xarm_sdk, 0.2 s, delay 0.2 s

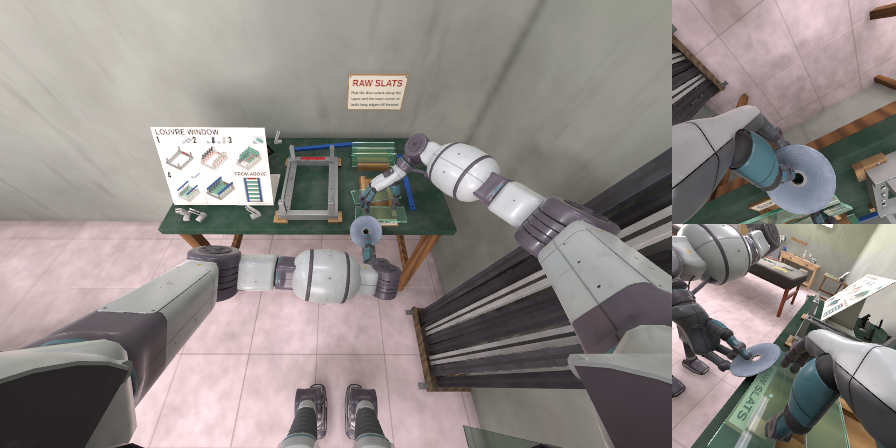R 682 -171 50, -21 0 -98, -11 99 2, 88, tips 21 2 153, 34 111 155, 9 110 153. L 563 -123 -14, 100 1 -8, 8 9 99, 3, tips 24 -43 154, 35 -68 155, 7 -64 154. Base. Head 0 54. Camera 110 3 728, 58 0 -81, 0 -100 0
right.set_servo_cartesian([682.0, -171.1, 49.6, 178.5, -11.8, -173.6])
right.set_gripper_position(630)
right.move_thumb(21.0, 1.8, 153.0)
right.move_index(33.6, 110.7, 154.7)
right.move_middle(9.4, 110.0, 153.0)
left.set_servo_cartesian([562.9, -122.8, -13.9, 94.4, 5.2, 91.0])
left.set_gripper_position(21)
left.move_thumb(23.5, -42.6, 154.1)
left.move_index(34.8, -67.9, 154.6)
left.move_middle(6.7, -63.9, 154.0)
base.move(0.0, 0.0, 0.0)
head.move(0.1, 54.5)

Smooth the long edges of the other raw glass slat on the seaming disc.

right.set_servo_cartesian([678.8, -174.6, 29.6, 177.3, -13.1, -173.2])
right.set_gripper_position(610)
right.move_thumb(21.8, 5.0, 153.6)
right.move_index(33.5, 110.3, 154.7)
right.move_middle(9.4, 111.2, 154.3)
left.set_servo_cartesian([566.1, -186.3, -19.5, 96.3, 4.8, 91.3])
left.set_gripper_position(0)
left.move_thumb(27.5, -76.6, 140.1)
left.move_index(31.3, -54.8, 149.8)
left.move_middle(7.4, -52.3, 147.1)
base.move(0.0, -0.1, 0.0)
